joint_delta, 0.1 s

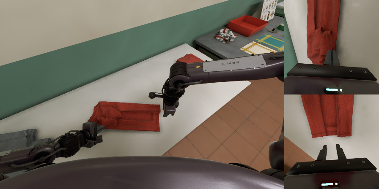R joints 103 35 -119 116 -66 1 82, 399 -128 86, 0 1 -100, 100 -6 -1, 31. L joints 74 91 -138 137 12 -32 -12, 328 229 31, 58 -24 -78, -80 4 -60, 3. Torso joints 737. Base. Head 0 54. Camera 127 1 637, 58 0 -81, 0 -100 0

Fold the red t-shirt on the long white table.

L526519531517407484554501 B500500500 E500499
